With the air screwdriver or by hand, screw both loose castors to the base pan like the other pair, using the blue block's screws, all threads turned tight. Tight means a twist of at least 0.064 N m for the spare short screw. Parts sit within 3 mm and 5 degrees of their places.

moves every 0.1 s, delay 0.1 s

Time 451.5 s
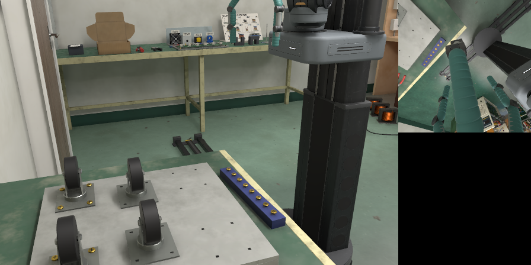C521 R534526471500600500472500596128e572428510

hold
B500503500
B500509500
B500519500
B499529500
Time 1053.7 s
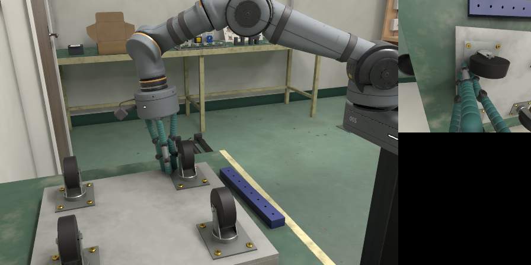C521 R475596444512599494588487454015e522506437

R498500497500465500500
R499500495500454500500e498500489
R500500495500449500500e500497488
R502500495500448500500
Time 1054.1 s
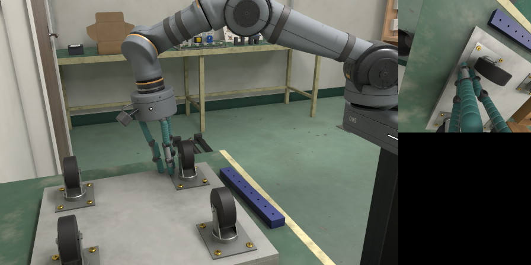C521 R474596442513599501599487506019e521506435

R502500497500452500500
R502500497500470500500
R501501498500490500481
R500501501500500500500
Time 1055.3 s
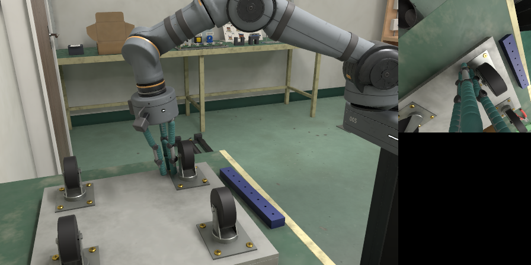C521 R475596442513599505592486537014e521504431

R500500504501547500500
R500500504501547500500
R501500504501544500500
R500500502501528500500e505505502
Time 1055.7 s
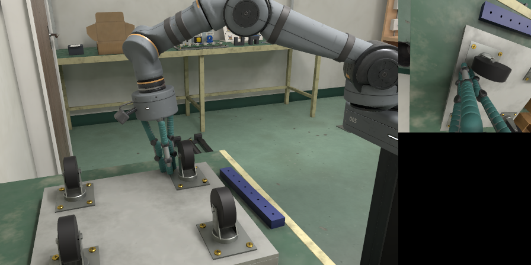C521 R475596443513599496596486477014e521506436

R500500501501510500510
R500500500501501500505
hold
hold
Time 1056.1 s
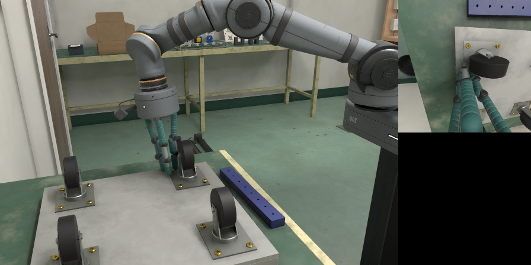C521 R475596444512599494588487454019e522507437

hold
hold
R498500499500480500500
R498500497500459501500
R499501495500451501500
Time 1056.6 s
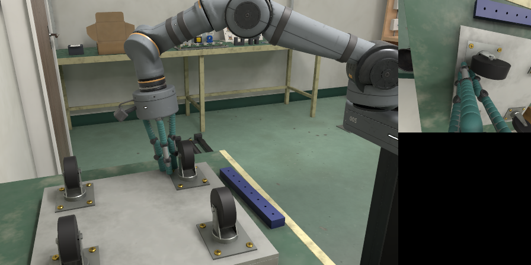C521 R474596443512599497595487473019e521507436

R501500495499451500500
R502500495499452499500
R502500497500455500500
R502500497500472500500
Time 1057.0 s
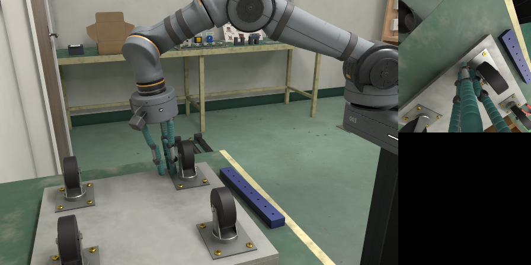C521 R474596442511599506589487544020e521504432

R501501499500491500481
R500501501500500500500
R500501501500502500500
R500500500500502500500
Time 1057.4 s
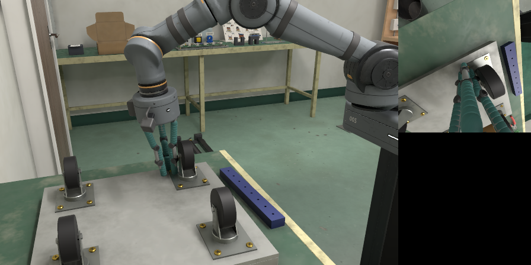C521 R475596441510599507581487558016e522502430

R500500500500502500500
R500500500500502500500
R500500500500505500500
R499500502500521500500
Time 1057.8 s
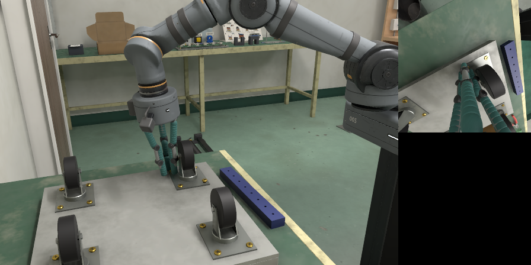C521 R475596441510599507583487555014e522502431

R499500503500538500500
R499500504500546500500e498511509
R499500504501547500500
R500500504501546500500
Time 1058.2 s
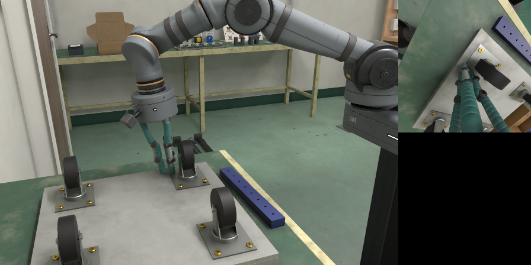C521 R475596442513599500599487503014e521505434

R501500503501543500500
R500500502501527500500
R500500501501507500510
R499500499500484500505
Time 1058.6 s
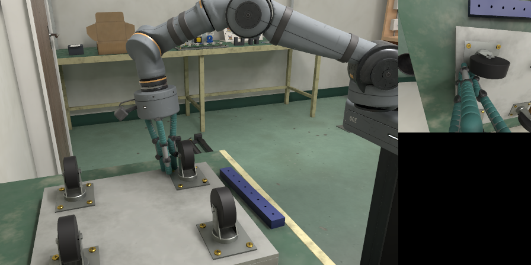C521 R475596444511599494588487455014e522507437

R498500498500466500500
R499500496500455500500
R500500495500450500500
R502500495500449500500
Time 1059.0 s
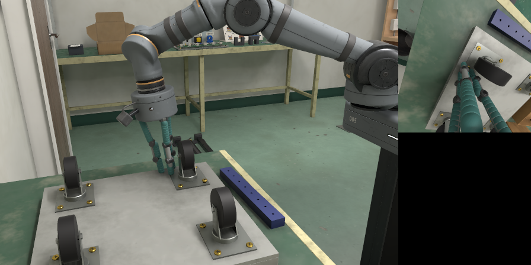C521 R474596443513599501599487506019e521505435

R502500496500452500500
R502500497500470500500
R501501499500490500481
R500501501500500500500
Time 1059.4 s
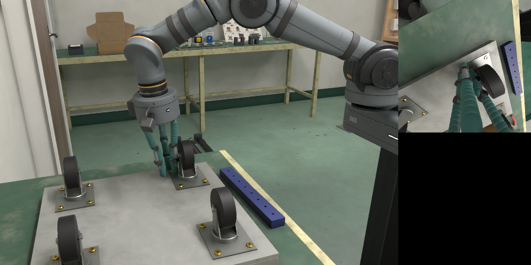C521 R475596441510599508580487558019e522502430

R499501501500502500500
R499500500500502500500
R499500500500502500500
R499500500500502500500
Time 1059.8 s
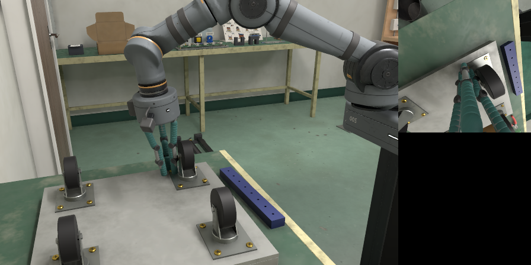C521 R475596441511599507582487556015e522502431

R499500500500505500500
R499500501500521500500e499508503
R498500503500538501500
R498500503500546501500
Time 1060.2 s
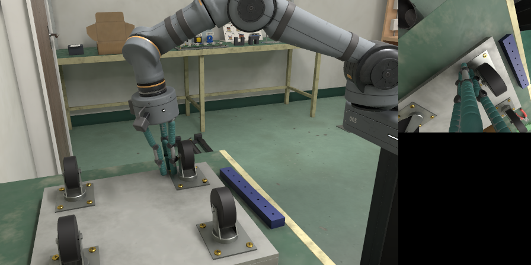C521 R475596441512599506589487544014e522504431

R499500504500547500500
R500500504501547500500
R500500504501543500500
R500500502501527500500
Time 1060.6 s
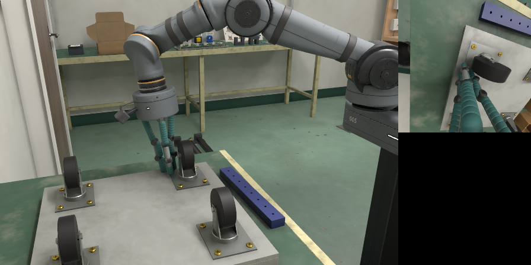C521 R475596443512599496594487469014e521506436

R500500501501510500510
R500500500501502500505
R500500500500500500500
hold
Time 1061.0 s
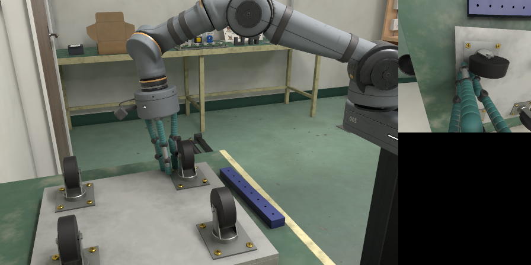C521 R475596443511599494588487454020e522507437

hold
hold
R499501499500479500500
R498500497500459501500
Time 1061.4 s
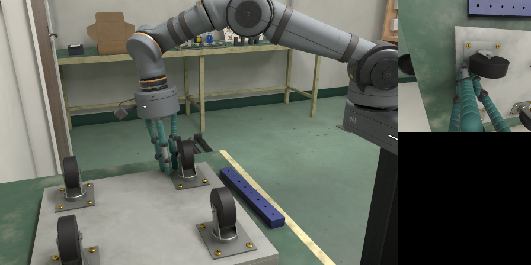C521 R475596444511599495590487458020e522507437

R499500495500452501500
R501500495500452500500
R502500495500452500500
R501500497500456500500e507495489
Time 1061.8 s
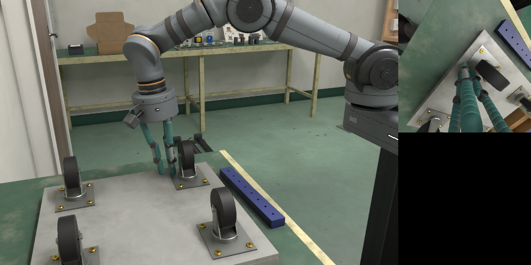C521 R475596442511599503595488527020e521504433

R501501497500473500500
R501501499500491500480
R501501500500500500500
R500501501500502500500
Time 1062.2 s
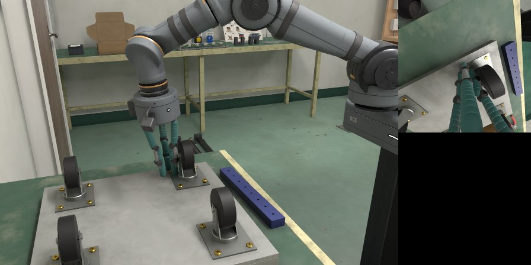C521 R475596441509599507581488557016e523503430

hold
R500500500500502500500
R500500500500502500500
R500500501500505500500
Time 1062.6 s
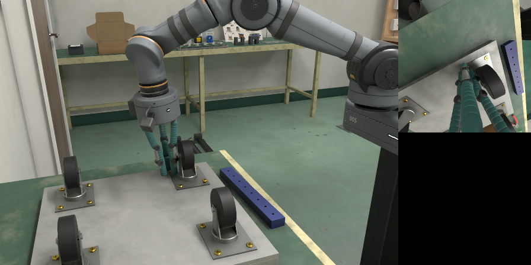C521 R475596441510599507582488555014e523503430

R499500502500521500500
R499500503500538500500
R499500504500545500500
R500500504501546500500
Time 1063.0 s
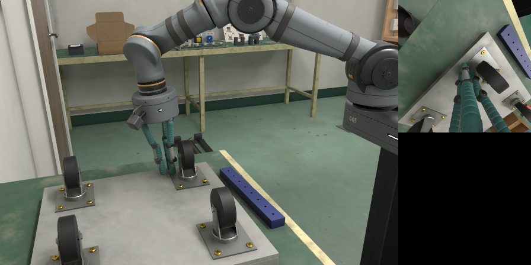C521 R475596442511599502597488520014e522504432

R500500504501546500500
R501500503500543500500
R501500502500527500500
R500500501501506499510
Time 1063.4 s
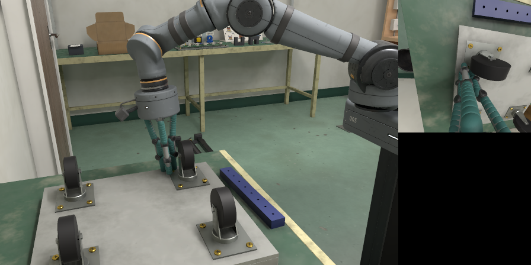C521 R475596443510599494590488457014e522506436

R499500499501484499505
R498500498500466500500
R499500495500455500500
R501500495500451500500
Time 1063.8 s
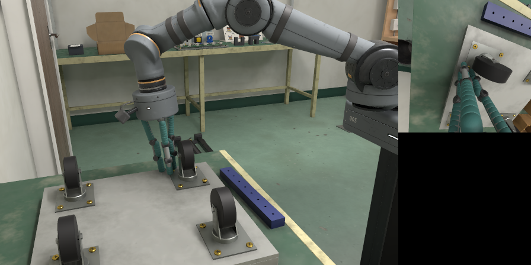C521 R474596443512599497597488479020e521506435

R501500495500449500500e504494488
R502500496500452500500e504494489
R502501497500471500500e504496493
R501501499499491500481
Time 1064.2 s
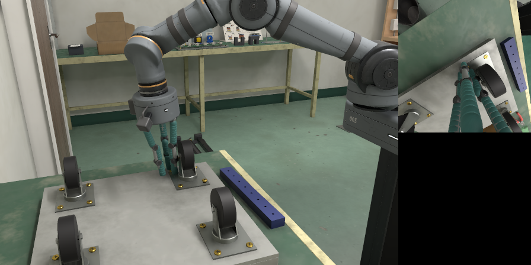C521 R475596441510599506586488550019e522503431

hold
R500501501500502500500
hold
R499500500500502500500
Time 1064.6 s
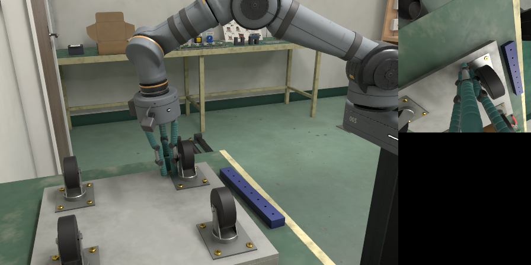C521 R475596441509599507582488556015e523502430

hold
R499500500500505500500
R499500501500521500500
R498500503500538500500
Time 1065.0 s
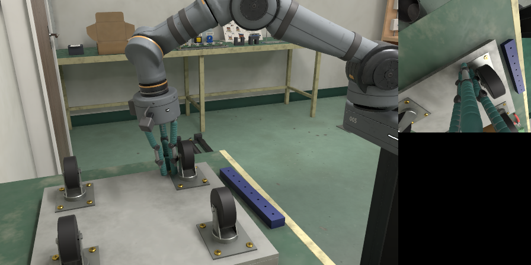C521 R475596441510599506586488550014e523503431

R499500503500545500500
R499500504501546500500
R500500504501546500500
R500500503501543500500
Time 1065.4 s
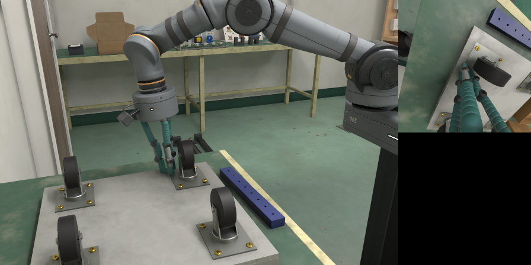C521 R475596443512599498598488486014e521505435

R500500502501527500500
R500500501501509500510
R499500500501501500505
R500500500
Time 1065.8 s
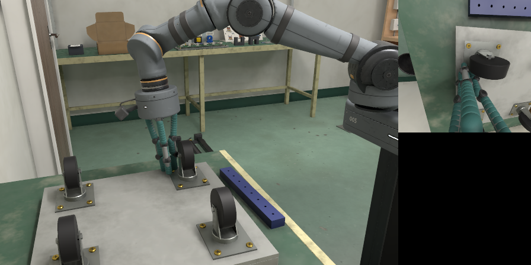C521 R475596444510599495588488455017e523506436

R500501500500500500500
hold
hold
R500500499500480500500
R499500497500460500500
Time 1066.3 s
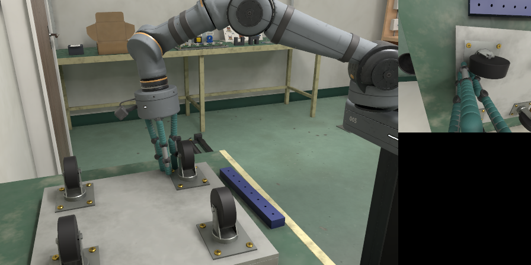C521 R475596444510599495588489455019e523506436

R499500496500453500500e497499491
R500500495500452500500
R501500495500452500500
R502500497500456500500
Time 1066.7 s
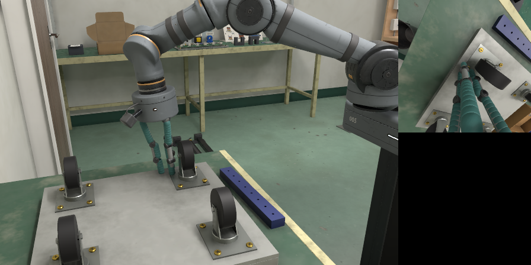C521 R474596442511599502598489518020e522505433

R501501499500473500500
R501501499499491500480
R500501499499500500500
R500501500500502500500
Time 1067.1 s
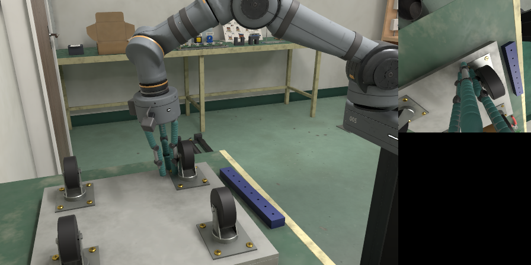C521 R475596441509599507581489557020e523502430

R500500501501502500500
R500500501500502500500
R500500500500502500500
R500500501500505500500
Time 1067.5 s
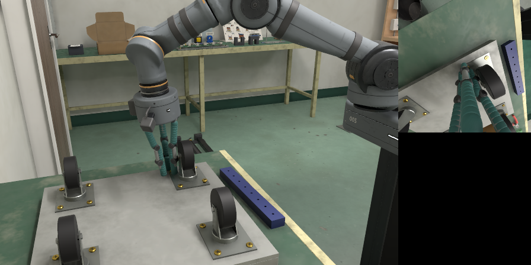C521 R475596441509599506583489555015e523502431

R499500502500520500500
R499500503500537500500
R499500504501545500500
R500500504501546500500
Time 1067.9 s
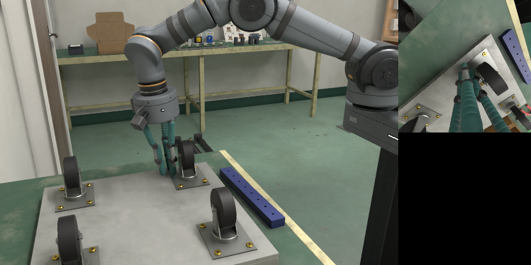C521 R475596442511599503595489529014e522504432

R500500504501546500500
R501500503501543500500e503506505
R501500502501526500500
R500500500501506500510
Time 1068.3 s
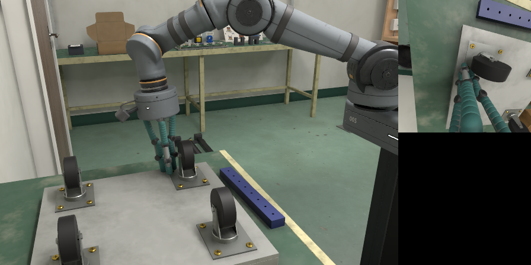C521 R475596443510599495592489462014e523506436

R499500499500484500505
R498500498500467500500
R499500496500456500500
R501500495500451500500
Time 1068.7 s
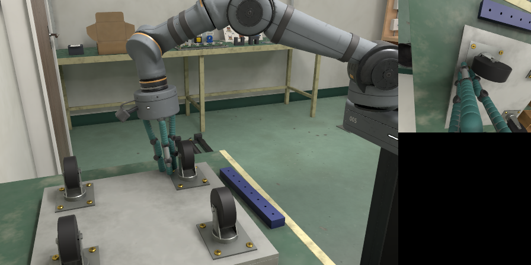C521 R474596443511599497597489479019e522506435

R502500495500449500500
R502500496500453500500
R501500497500471500500
R500501499500490500481
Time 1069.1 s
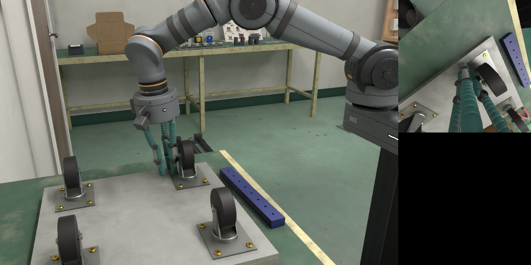C521 R475596441510599506586489549019e523502431

R500501500500500500500
hold
R500500500500502499500
R500500500500502499500
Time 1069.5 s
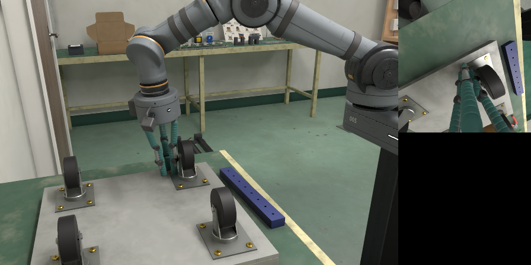C521 R475596441509599507582489557016e523501431

R500500500500502500500
R500500501500505501500
R499500502500521500500e500508503
R499500503500538500500
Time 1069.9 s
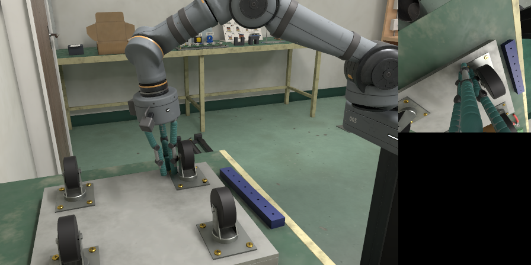C521 R475596441510599506584489553014e523502431

R499500504501545500500
R500500504501546500500
R500500504501546500500
R501500503501542500500
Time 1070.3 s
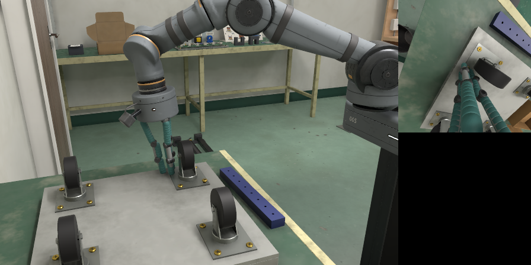C521 R475596443512599499599488494014e522506434

R501500502501526500500
R500500501501509500510
R500500500501502500505
hold
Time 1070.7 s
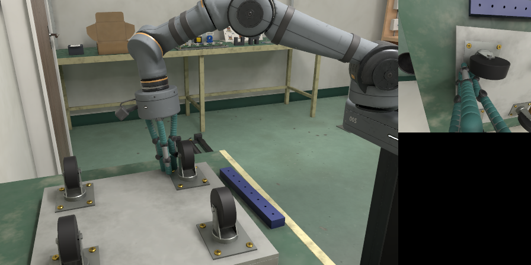C521 R475596444510599495589489455016e523506436

hold
hold
hold
R499500499500480500500
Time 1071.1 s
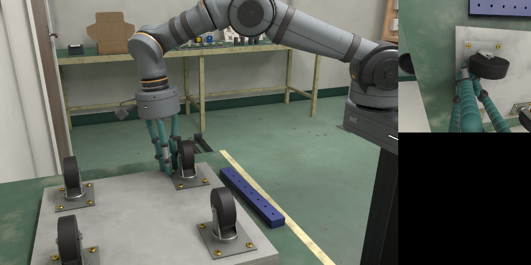C521 R475596443510599495588489455019e523506436

R498500497500460500500
R499500495500453500500
R501500495500452500500
R502500496500452500500
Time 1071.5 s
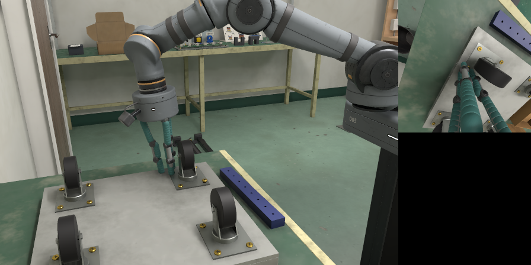C521 R474596442511599501599489509020e522505434

R501500496500456499500
R501500498500473499500
R500501500500492500480
hold
